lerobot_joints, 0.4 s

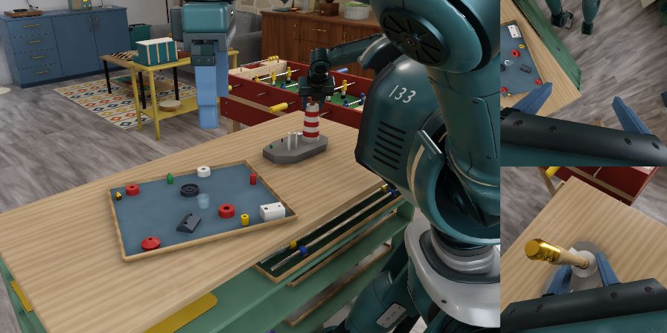R joints 76 122 -94 108 58 -65 -97, 182 -707 154, 3 -54 -84, -100 -8 2, 43. L joints 148 35 -115 96 -44 98 -126, 383 163 452, 0 0 -100, 0 100 0, 110. Torso joints 429. Base. Camera 308 679 622, 6 -89 -45, -100 -6 -1
{"right_j1.pos": 75.6, "right_j2.pos": 122.5, "right_j3.pos": -94.1, "right_j4.pos": 108.2, "right_j5.pos": 57.6, "right_j6.pos": -65.4, "right_j7.pos": -96.7, "right_grip.pos": 39, "left_j1.pos": 147.9, "left_j2.pos": 35.1, "left_j3.pos": -115.0, "left_j4.pos": 96.1, "left_j5.pos": -44.0, "left_j6.pos": 98.1, "left_j7.pos": -126.3, "left_grip.pos": 100, "t1.pos": 429.0, "forward.pos": 0.0, "left.pos": 0.0, "turn_left.pos": 0.0}

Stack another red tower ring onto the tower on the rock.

{"right_j1.pos": 75.6, "right_j2.pos": 122.6, "right_j3.pos": -93.9, "right_j4.pos": 108.4, "right_j5.pos": 57.6, "right_j6.pos": -65.5, "right_j7.pos": -96.7, "right_grip.pos": 53, "left_j1.pos": 147.9, "left_j2.pos": 35.1, "left_j3.pos": -115.0, "left_j4.pos": 96.1, "left_j5.pos": -44.0, "left_j6.pos": 98.1, "left_j7.pos": -126.3, "left_grip.pos": 100, "t1.pos": 429.0, "forward.pos": -0.1, "left.pos": 0.1, "turn_left.pos": 0.0}
